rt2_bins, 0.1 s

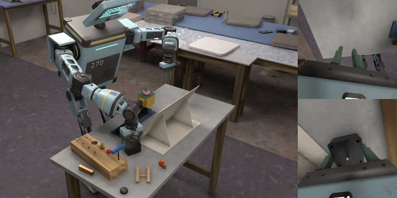R 641 -239 30, 0 -1 -100, -22 -98 1, 80. L 362 338 146, 1 0 -100, -16 -99 0, 29. Base. Camera 1638 -1111 1042, -62 62 -48, 70 71 2

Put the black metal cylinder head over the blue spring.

0 128 128 141 128 128 131 88 128 128 128 128 128 128 187 128 128 128
